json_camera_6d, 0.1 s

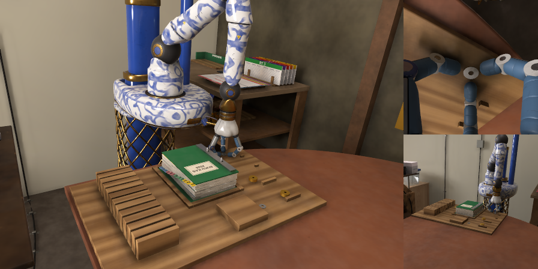R 84 78 1139, -6 92 39, 84 -17 51, 29, tips 0 -23 132, 19 11 132, -19 11 132. Base. Camera 524, 6 -92 -39
{"arm": {"position": [0.084, 0.078, 1.139], "rotation": [-0.533, -0.361, 0.765, 0.844, -0.166, 0.510], "gripper": 0.029, "thumb": [0.000, -0.023, 0.132], "index": [0.019, 0.011, 0.132], "middle": [-0.019, 0.011, 0.132]}, "base": [0.000, 0.000, 0.000]}

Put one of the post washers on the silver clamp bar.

{"arm": {"position": [0.084, 0.079, 1.139], "rotation": [-0.533, -0.361, 0.765, 0.844, -0.166, 0.509], "gripper": 0.020, "thumb": [0.000, -0.018, 0.133], "index": [0.015, 0.009, 0.133], "middle": [-0.015, 0.009, 0.133]}, "base": [0.000, 0.000, 0.000]}
